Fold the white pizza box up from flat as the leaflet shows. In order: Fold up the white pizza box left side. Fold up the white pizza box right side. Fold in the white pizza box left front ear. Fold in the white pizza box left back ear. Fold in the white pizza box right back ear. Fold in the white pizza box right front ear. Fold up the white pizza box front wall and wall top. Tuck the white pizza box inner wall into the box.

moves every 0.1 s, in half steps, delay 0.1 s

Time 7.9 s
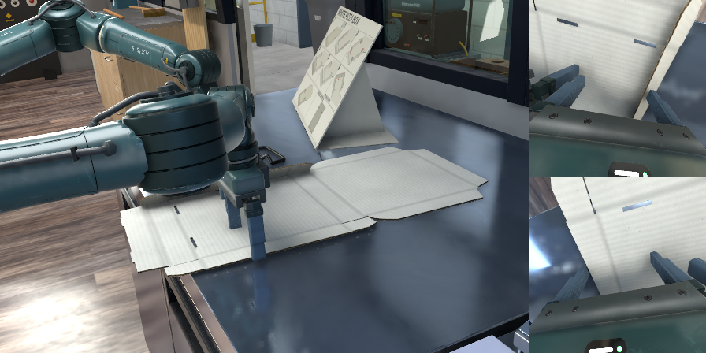C523 R484609440502600496466504594109e477540369 L472599476506599486466515593110e404528518

L501512496
hold
L500504504497502501500
L497498514499500502500
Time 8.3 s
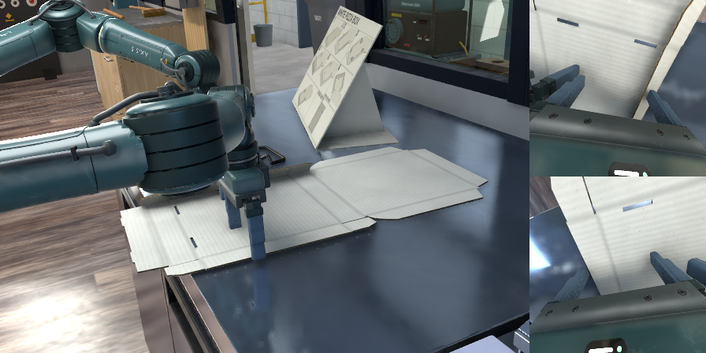C523 R484609440502600496466504594109e477540369 L472599476506599486466515593110e404528518

L493494523502500501500
L489496534504500501500
R501514498497500501500 L481510557511500506500
R501508496506500502500 L474526576518500509500
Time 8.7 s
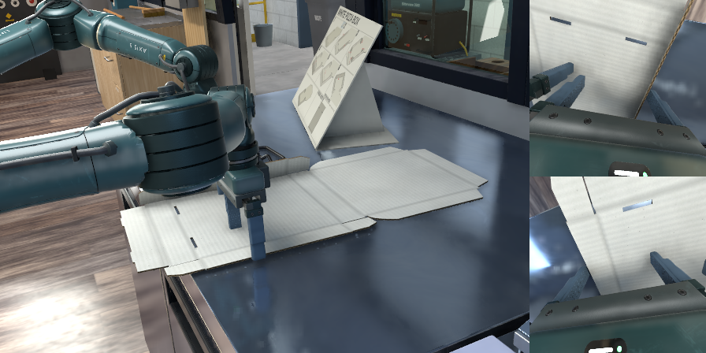C523 R484609440502600496466504594109e477540369 L470598480505599488466513593110e402527520

R501506498509500504500 L477538566526500510500e498494499
R501504498511502504500 L484542543527500508500e516494487
L493538519517500506500
R500506500502500501500 L498530506
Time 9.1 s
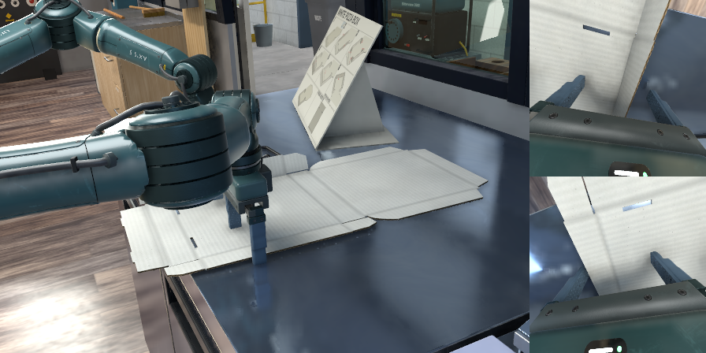C523 R484609440498600504465496594110e477541364 L465605493499600505466495594110e401527520

R496506511 L499524502502500501500
R492504521
R492494521504500501500
R495482519507500503500
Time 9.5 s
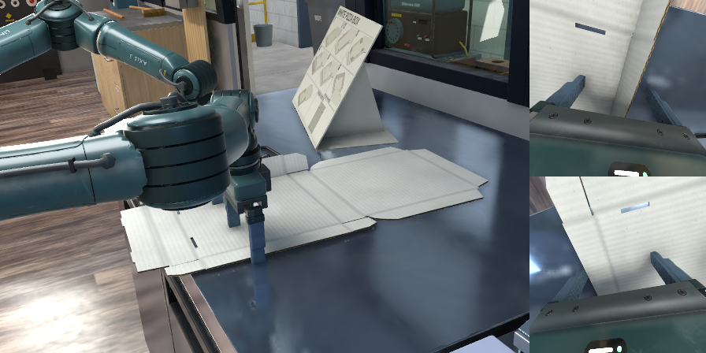C523 R484609441499600503466496594110e477541365 L465606493499600505466495594110e401527520

R494476521507500503500
R492476522507500503500
R490476526507500503500
R489476528507498503500
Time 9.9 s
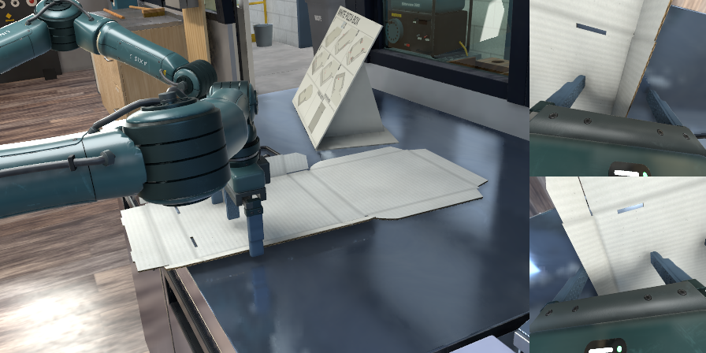C523 R483606442498600506466494594110e477540365 L465606494499600505466495594109e401527520

R488478532507498503500
R487482534509498504500
R486488537
R485494539509500504500
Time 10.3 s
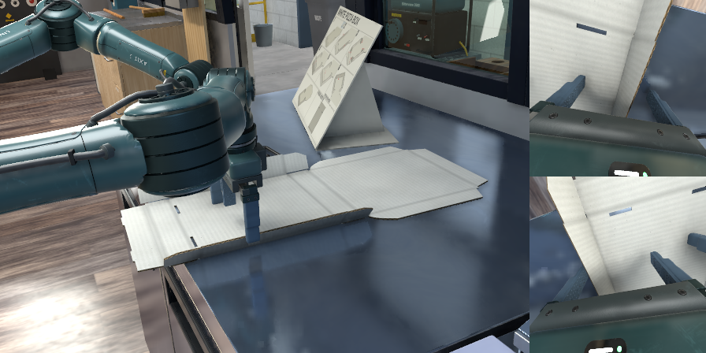C523 R482601446497600508466492594110e477539367 L465606494499600505466495594109e401527520

R486500537509500504500
R490504533
R491504529507500505500
R492508527509500505500
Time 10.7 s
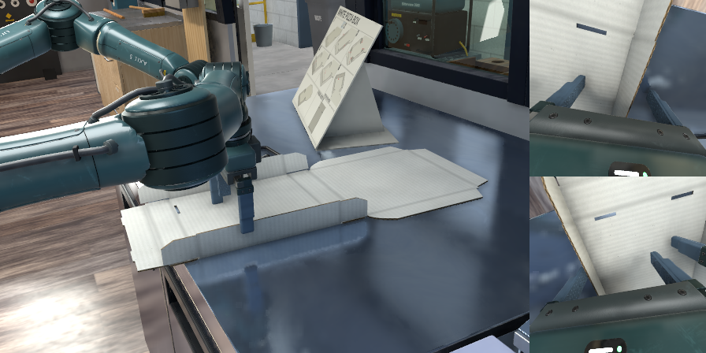C523 R480600451497599511466489593110e476539371 L465606494499600505466495594109e401528520

R493510523
R495514519507500503500
R495516519
R496518516507500503500
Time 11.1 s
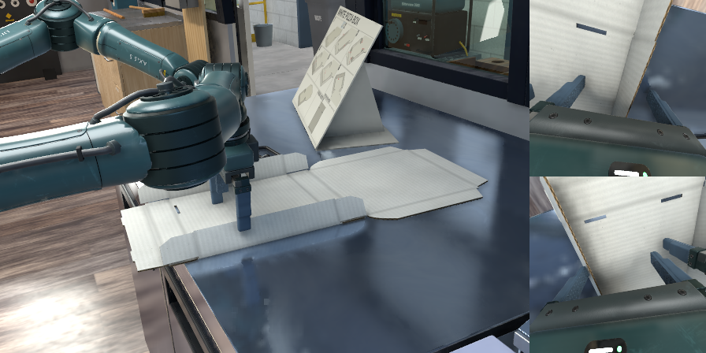C523 R478601455495599514466486593110e476540373 L465606494499600505466495594109e401528520

R497520514
R497524514507498503500
R497530514
R497532514509500504500
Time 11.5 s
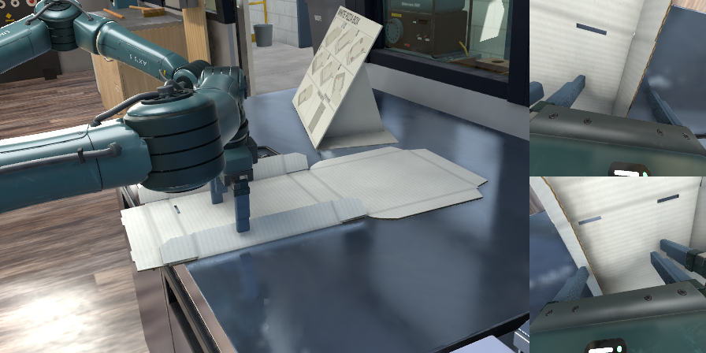C523 R478602457495599515466484593110e476541374 L465606494499600505466495594109e401528520

R498532512
R498530510509498505500
hold
R498528510
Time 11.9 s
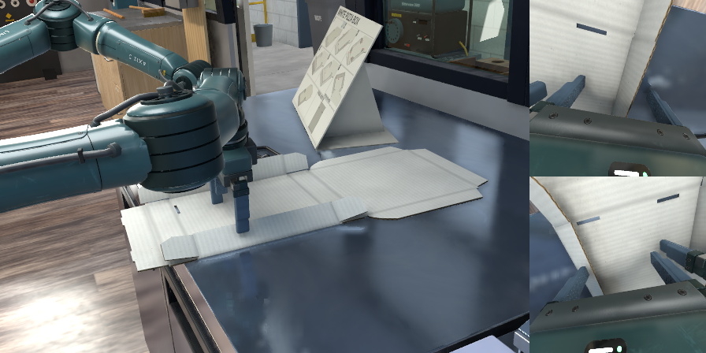C523 R478603457495599514467485593110e476541375 L465606494500600505466495594109e401528520

hold
hold
hold
hold
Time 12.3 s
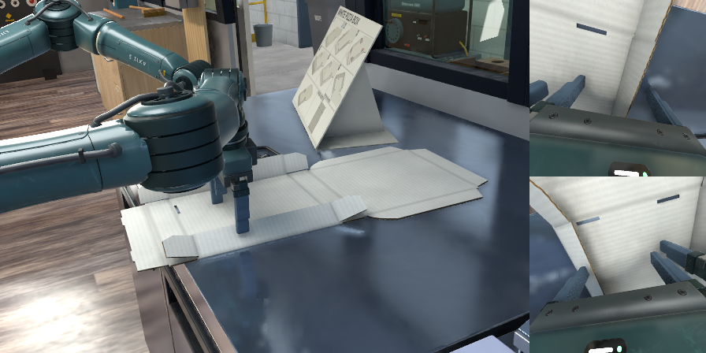C523 R478603457495599514466485593110e475542375 L465606494500600505466495594109e401528520

hold
hold
hold
hold
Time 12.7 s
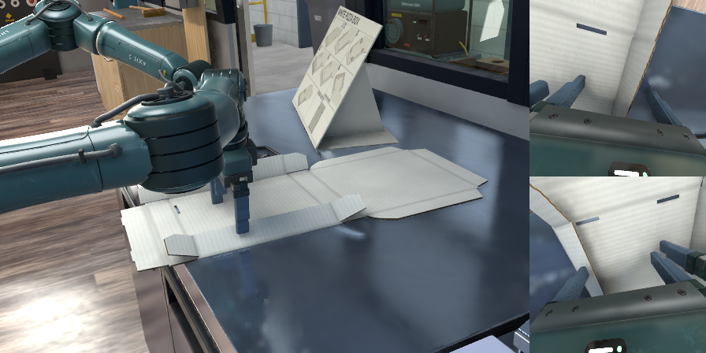C523 R478603457495599515466484593110e476542375 L465606494500600505466495594109e401528520

hold
hold
hold
hold
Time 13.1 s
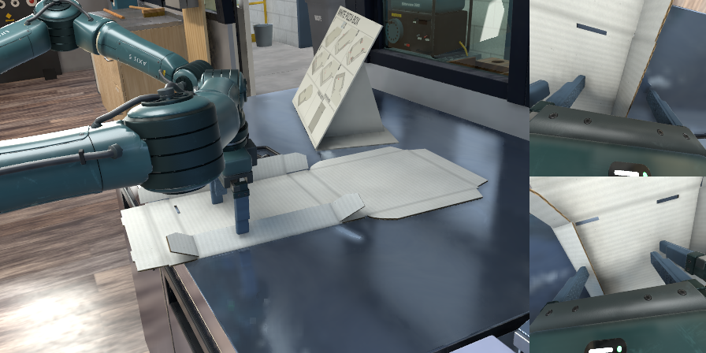C523 R477603457495599515466484593110e476542375 L465606494499600505466495594109e401528520

hold
hold
hold
hold
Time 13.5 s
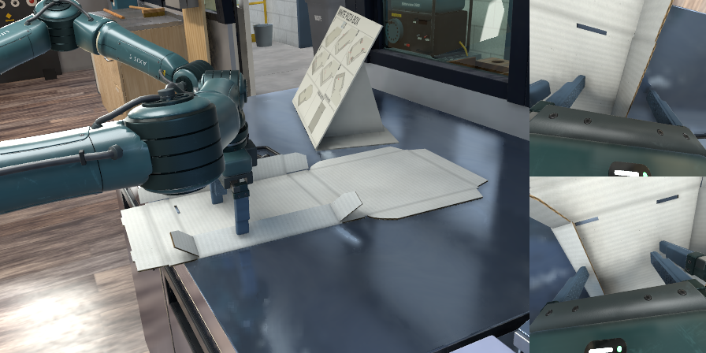C523 R477604458495599515466484593110e476542375 L465606494499600505466495594109e401528520

hold
hold
R500520504
hold
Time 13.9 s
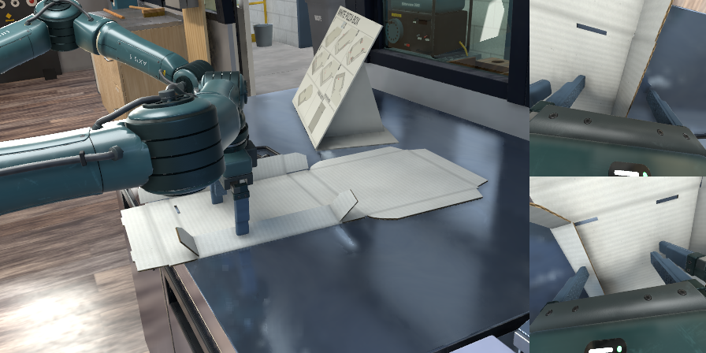C523 R477604458494599516466483593110e476542374 L465606494499600505466495594109e401528520

hold
hold
hold
hold
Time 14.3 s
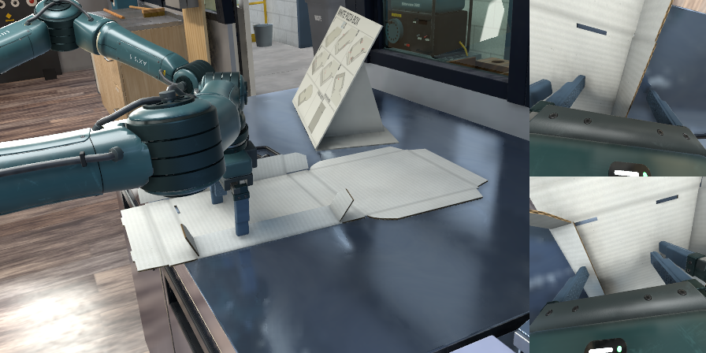C523 R477604458494598516466483593110e476542374 L465606494499600505466495594109e401528520

hold
hold
hold
R504504500502500501500 L502522501
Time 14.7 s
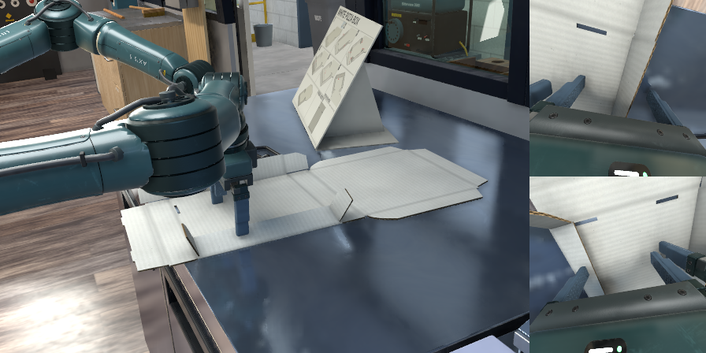C523 R477604458494598516466483593110e476542374 L465606494499600505466495594109e401528520

R509492493500500500500 L506522502
R513484482498500499500
R518480470496500499500 L504518501
R523480457490500498500 L499504502504500501500
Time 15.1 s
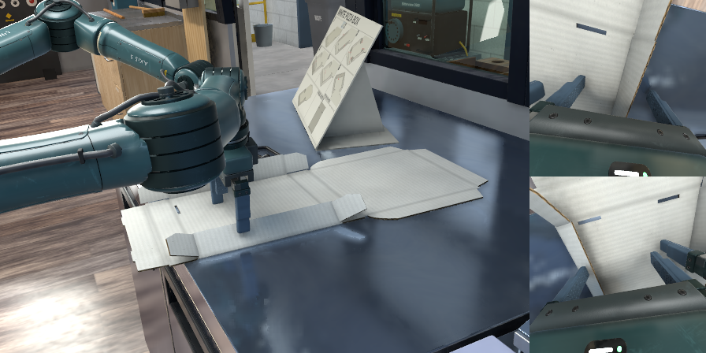C523 R478602456495599514466485593110e476541373 L465606494499600504466495594109e401528520

R529476457488500498490 L493488497502500501500
R542466484487500495500 L473480486500498500500
R553458518485500494465 L455478477496498499500
R564472539489500496500 L448488474496500499500
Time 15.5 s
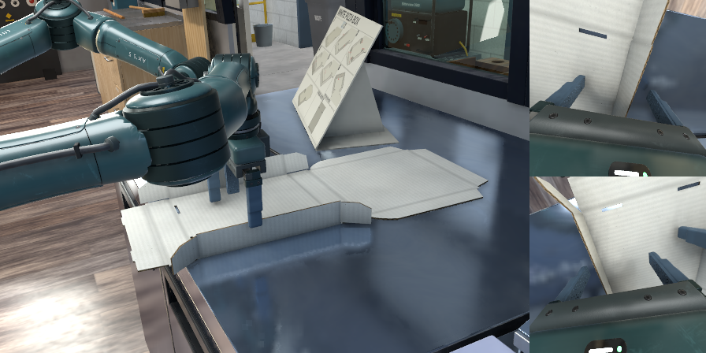C523 R485596449498600506466493594100e476537371 L463604492499600504466496594110e399526521

R571496544494500498469 L446498473496500499500
R568528536496500499500 L446504469e474488512
R555552529 L446506469498500499500
R537564520 L446506469
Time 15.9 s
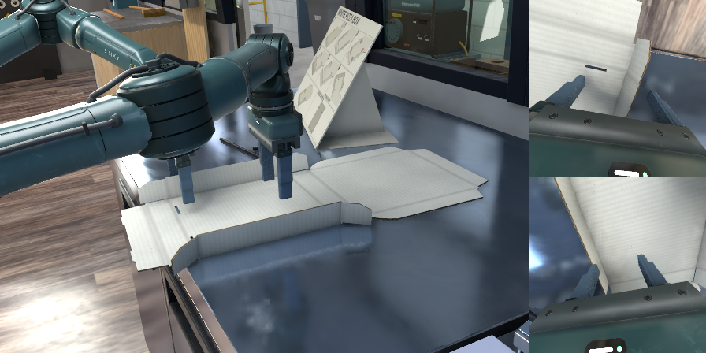C523 R499595457499600500466500594064e471537387 L452603487500600502466498594110e392524525

R524566511 L448508468497500501500
R512564502 L457510467497500501500
R504558500 L468510465
R502536501 L496508447
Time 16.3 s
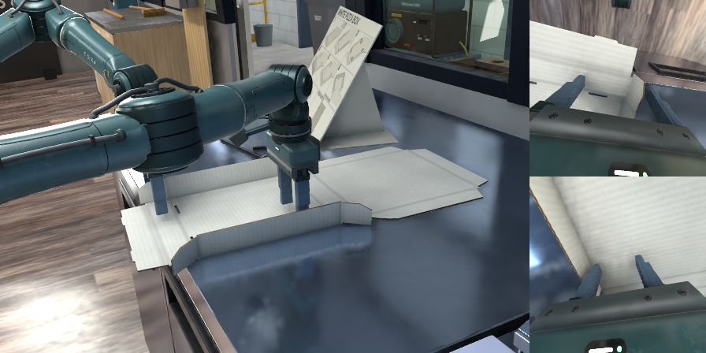C523 R505608460500600500466500594060e467545395 L441604480500600501466499594110e389523527

L525504428e562492461
L546504434e566494454
L556502455e553498460
L561502480
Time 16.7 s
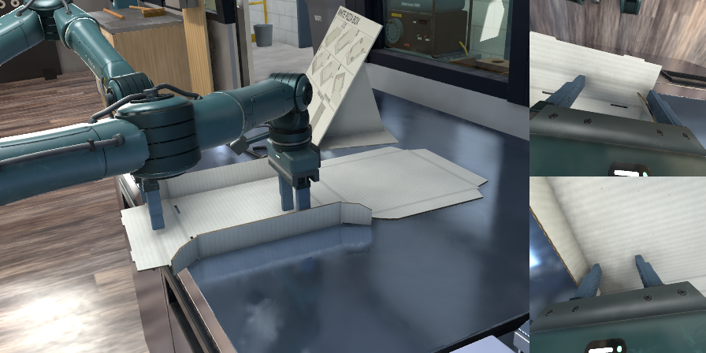C523 R505609460500600500466500594060e467546395 L444605467500600501466499594110e399522520

L562504500
L555504519
L546502532
L534502541
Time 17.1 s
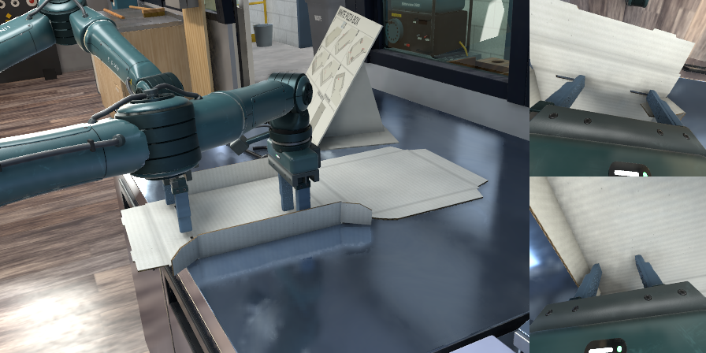C523 R505609460500600500466500594060e467546395 L456605466500600500466499594110e406524515

L522502543
L512502530
L508500507
L518494470
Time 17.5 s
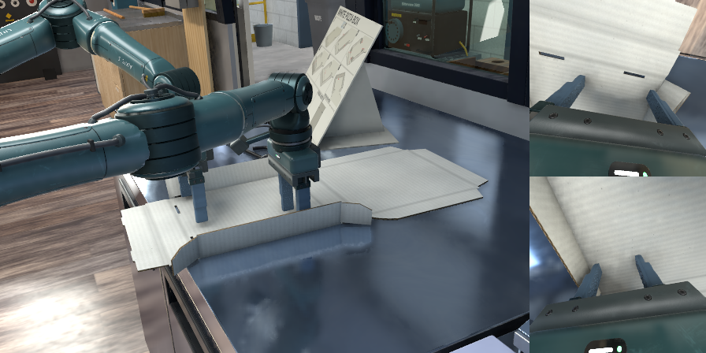C523 R505609460500600500466500594060e467546395 L460605473500600500466500594110e405526517

L530484449500500500460
L530468482500500500460
L527452536501500498460e489476502
L533446572503500497460
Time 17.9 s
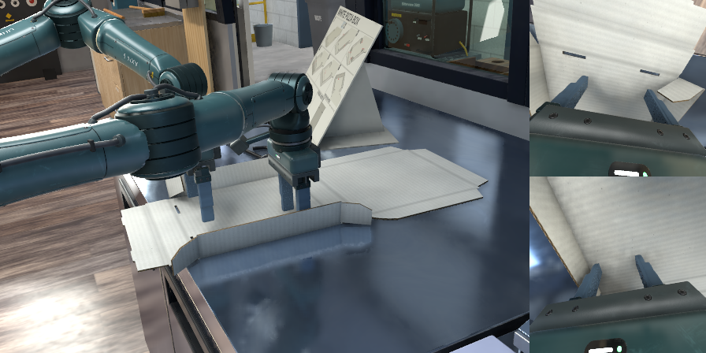C523 R505609460500600500466500594060e467546395 L465601467500600500466500594096e409525513

L545450583507502494460
L560464589509502488460
L569478590513502483460
L575488590513500482460
